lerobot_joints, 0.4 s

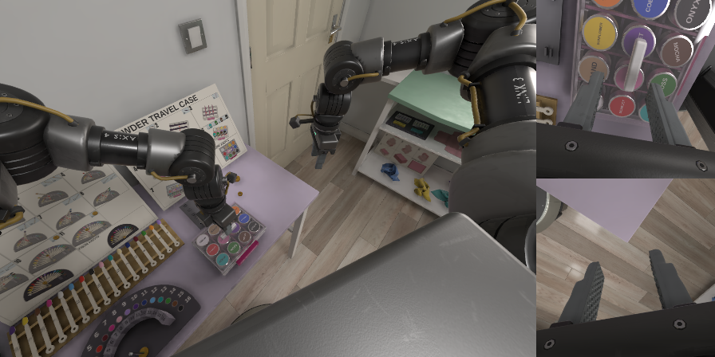R joints 111 49 -122 112 -70 7 -100, 479 -362 181, 0 0 -100, 94 -33 0, 46. L joints 97 -6 -115 102 -63 2 132, 419 -17 105, 0 0 -100, -90 -44 0, 42. Torso joints 756. Base. Camera 119 -32 665, 57 -25 -78, -41 -91 0
{"right_j1.pos": 110.5, "right_j2.pos": 48.7, "right_j3.pos": -121.6, "right_j4.pos": 111.6, "right_j5.pos": -70.4, "right_j6.pos": 6.7, "right_j7.pos": -100.3, "right_grip.pos": 42, "left_j1.pos": 97.0, "left_j2.pos": -5.7, "left_j3.pos": -115.0, "left_j4.pos": 101.7, "left_j5.pos": -63.3, "left_j6.pos": 1.7, "left_j7.pos": 132.3, "left_grip.pos": 39, "t1.pos": 755.8, "forward.pos": 0.0, "left.pos": 0.0, "turn_left.pos": 0.0}

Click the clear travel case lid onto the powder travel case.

{"right_j1.pos": 110.2, "right_j2.pos": 48.9, "right_j3.pos": -121.7, "right_j4.pos": 111.4, "right_j5.pos": -70.1, "right_j6.pos": 6.4, "right_j7.pos": -100.6, "right_grip.pos": 42, "left_j1.pos": 104.5, "left_j2.pos": 8.7, "left_j3.pos": -112.8, "left_j4.pos": 112.7, "left_j5.pos": -65.6, "left_j6.pos": 5.4, "left_j7.pos": 128.4, "left_grip.pos": 63, "t1.pos": 758.4, "forward.pos": 0.0, "left.pos": 0.0, "turn_left.pos": 0.0}
